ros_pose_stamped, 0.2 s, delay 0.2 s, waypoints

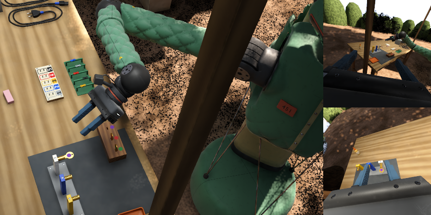R 622 -586 216, 75 -41 -52, -53 -84 -11, 44. L 705 85 309, 10 -99 -7, -99 -9 -6, 110. Camera 1208 -213 1288, -58 -15 -80, -43 89 14
right_pose: {position: {x: 0.6216, y: -0.5862, z: 0.2156}, orientation: {x: 0.829, y: -0.270, z: 0.482, w: 0.088}}
right_gripper: {position: 0.0444}
left_pose: {position: {x: 0.7050, y: 0.0847, z: 0.3092}, orientation: {x: 0.528, y: -0.507, z: 0.518, w: 0.443}}
left_gripper: {position: 0.1100}

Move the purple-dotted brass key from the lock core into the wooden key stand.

right_pose: {position: {x: 0.6301, y: -0.5753, z: 0.1441}, orientation: {x: 0.851, y: -0.303, z: 0.406, w: 0.136}}
left_pose: {position: {x: 0.7049, y: 0.0844, z: 0.3097}, orientation: {x: 0.528, y: -0.507, z: 0.518, w: 0.443}}
